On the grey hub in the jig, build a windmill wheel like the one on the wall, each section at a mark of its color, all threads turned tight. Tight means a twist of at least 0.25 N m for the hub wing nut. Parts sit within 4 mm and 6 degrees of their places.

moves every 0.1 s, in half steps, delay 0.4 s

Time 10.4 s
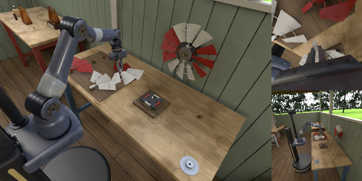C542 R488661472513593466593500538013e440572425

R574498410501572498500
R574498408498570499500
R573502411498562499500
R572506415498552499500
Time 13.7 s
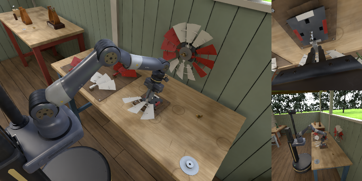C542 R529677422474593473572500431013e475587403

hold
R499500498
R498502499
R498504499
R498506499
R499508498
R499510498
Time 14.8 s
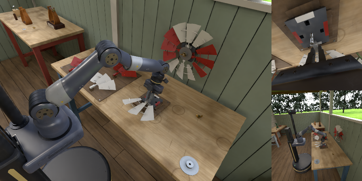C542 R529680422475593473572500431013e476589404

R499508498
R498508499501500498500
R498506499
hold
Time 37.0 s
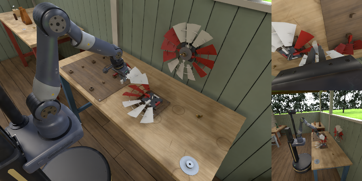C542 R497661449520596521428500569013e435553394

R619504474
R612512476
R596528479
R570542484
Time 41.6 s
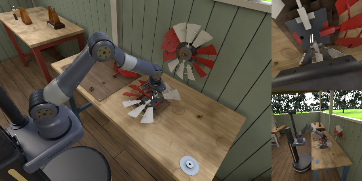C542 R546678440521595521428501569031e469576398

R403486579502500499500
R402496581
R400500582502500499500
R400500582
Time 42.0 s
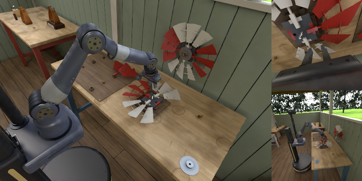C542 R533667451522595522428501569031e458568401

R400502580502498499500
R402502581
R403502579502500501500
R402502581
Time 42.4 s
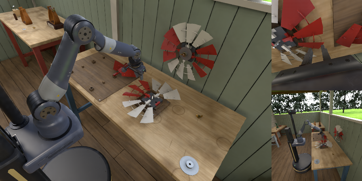C542 R511667469523594523428501570031e446563408

R408508576
R416514571
R431524556
R448530539
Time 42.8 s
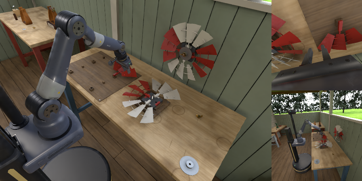C542 R489668487524594524428500569031e437563416

R473532521
R489528507
R498514499
hold
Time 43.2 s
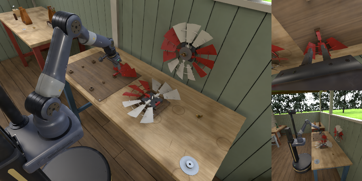C542 R474673500524594524428500569031e431567424

hold
hold
hold
R501500496501500498500
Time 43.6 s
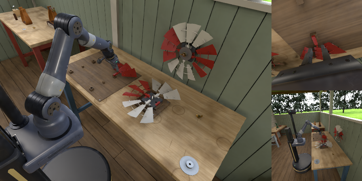C542 R473677501523594525428500569031e431569426

hold
hold
hold
hold
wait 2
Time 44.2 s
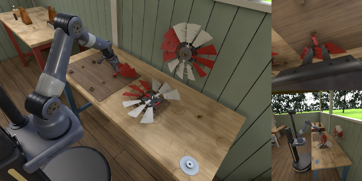C542 R473677501524594525428500569031e431569426

R501510496
R501524496
R501536498
R501536498
R499530498
R499518498
R499508498
R501502498
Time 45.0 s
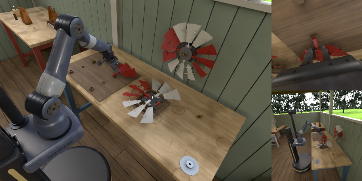C542 R473683501524594525428500569031e433572429

R501498498
hold
hold
R501498498500500500469
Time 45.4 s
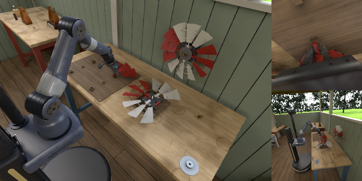C542 R473687501524594525428500569031e433574430

hold
hold
hold
hold
hold
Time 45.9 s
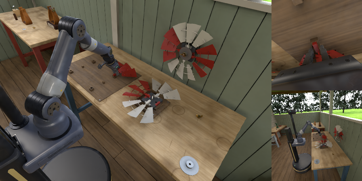C542 R473687501524594525428500569017e433574430

R499488498
R499468498
R501446496
R504428495502502499500
R518418481502512501500
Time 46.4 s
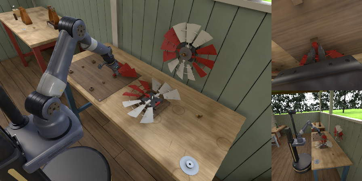C542 R473686501524594525428500569013e433573430

R541414456500526500500
R563428431500540500500
R578454415500552500500
R587478407500556500500
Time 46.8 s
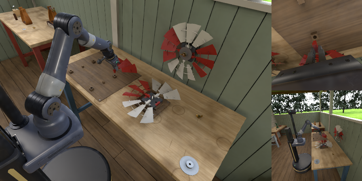C542 R474672499525594524430500572013e431566423

R590492402500558500500
R589498402498558499500
R588500403499556498500
R588500403499556498500
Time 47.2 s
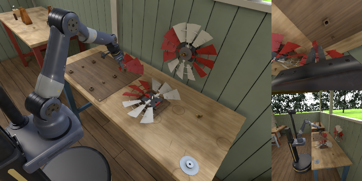C542 R491661483531594514460499592013e434561414

R589500402501558498500
R586500403501558498500
R586500403500558500500
R585500405500556500500
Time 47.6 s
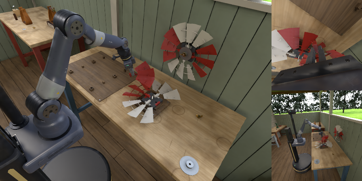C542 R510661461534594499503500600013e442561409

R585502405498556499500
R579512411499548498500
R571526419499534498500
R555540437501522498500
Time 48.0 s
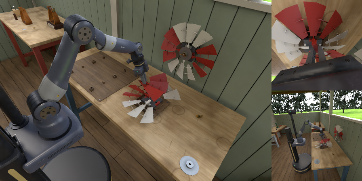C542 R530661440530594485546499589013e452565404

R528554469
R507554492
R498540499498500499500
R496522499
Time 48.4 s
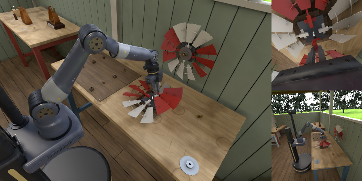C542 R545667423525594477569499572013e464573401

R498508499
hold
hold
hold
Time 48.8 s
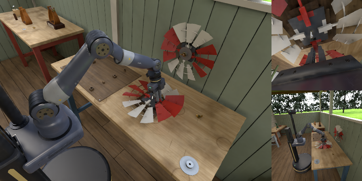C542 R547677422525594477570499572013e468577402

hold
hold
R496498499
hold
hold
R498498499
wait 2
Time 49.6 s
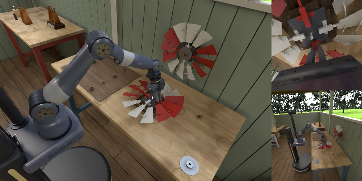C542 R546677422525594477570499572013e468577402

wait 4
R501502498
R501508498
R500510500
R498508499
R498508499
R499508498
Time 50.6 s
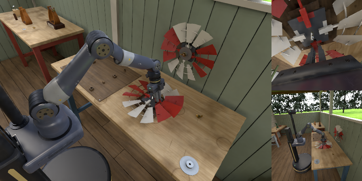C542 R546678422525594477570499572013e468578402

R498510499
R498510499
R498510499
R498508499
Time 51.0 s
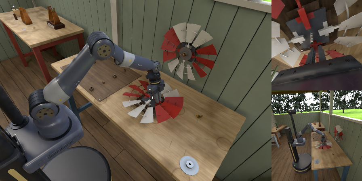C542 R547680422525594477570499572013e469579403

R498508499
R498506499
hold
hold
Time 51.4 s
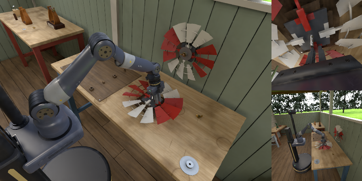C542 R547683422525594476570499572013e470580403

R499502498500500500518
R499496498
R499480498
R498464499
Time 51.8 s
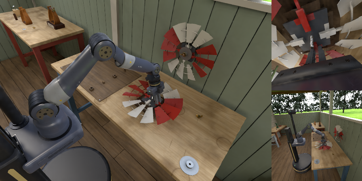C542 R547683422525594477569499572013e470580403

R498448499
R500436500
R499436498
R499448498
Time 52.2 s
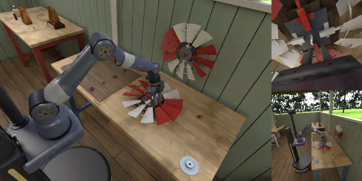C542 R546679422525594477569499572031e469579403

R500460500
R498474499
R499486498
hold
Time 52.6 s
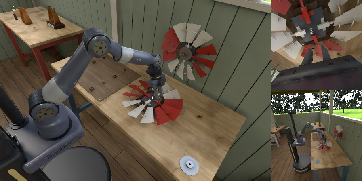C542 R546667422525594477569499572031e465574401

hold
hold
hold
hold
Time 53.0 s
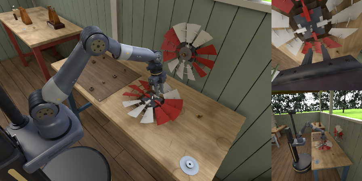C542 R547663422525594476570499572031e464572400

B506494500
B516484500
B527473500
B534466500
B539462500
B540460500
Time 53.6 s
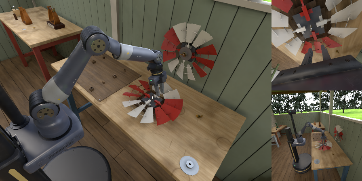C542 R550663422526594476569499572031e468572400

B537463500
B531469500
B523477500
B513487500
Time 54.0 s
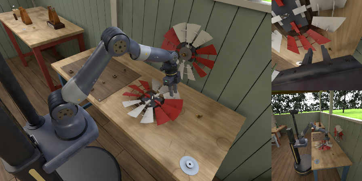C542 R574663423525594476570499572031e491572401

hold
hold
hold
hold
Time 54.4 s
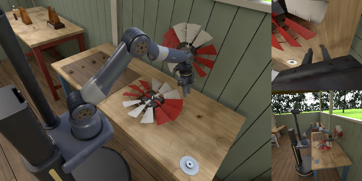C542 R589664423525594476570500572031e506572401

hold
hold
R498498499
hold
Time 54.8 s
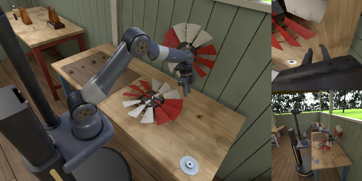C542 R588663423525594476570499572031e506572401

hold
R496498480500500500520
R493498456500498500500
R488500429502494501500
R486506410504490499500
R485510393504486499500
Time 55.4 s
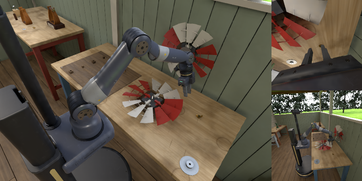C542 R588663422525594476569499572033e506572400

R484512387502482499500
R484514382502482499500
R484514382502482501500
R483514384502482501500
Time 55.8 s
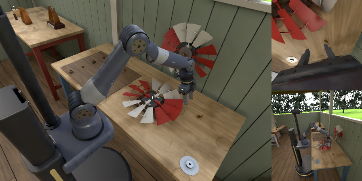C542 R586665403527594480564498577051e502565390

R483514384502480499500
R483514384502480499500
R482514386500482500500
R483518384496482501500
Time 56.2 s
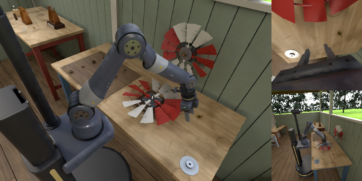C542 R583668377530594486552496585051e499561377

R484524388494482500500
R485534399496484501500
R486544414496488501500
R491552441496492501500
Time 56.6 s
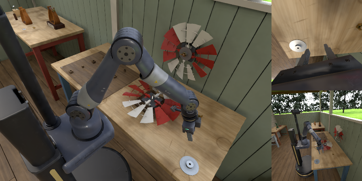C542 R580672351532594490540496592051e498560364

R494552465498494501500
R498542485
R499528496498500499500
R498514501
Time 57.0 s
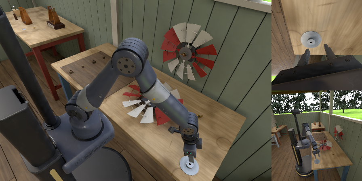C542 R577681332532594491531499595051e503564354

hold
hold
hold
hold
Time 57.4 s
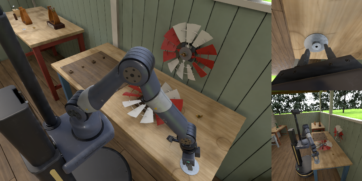C542 R577688330532594490530500596051e506568352

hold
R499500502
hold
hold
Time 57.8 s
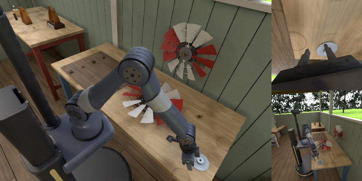C542 R577688330532594490530500596051e506568352

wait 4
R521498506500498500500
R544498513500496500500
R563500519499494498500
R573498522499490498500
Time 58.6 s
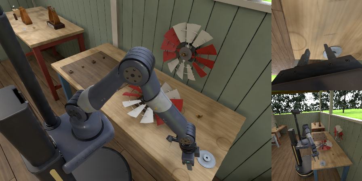C542 R577689331532594490530500596051e506568352

R575498523499490498500
R567498520499492498500
R552498516499494498500
R534498510
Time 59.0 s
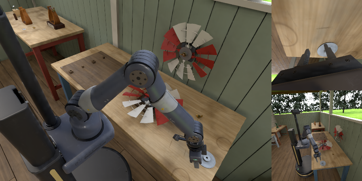C542 R590688334533594491525500597051e512573354

R515498505
R504498501501500498500
hold
hold
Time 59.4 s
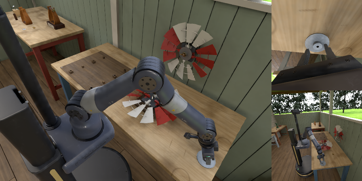C542 R601688338534594492521501598051e518579356

hold
R498502501
R498506501
R498508501
R498508499
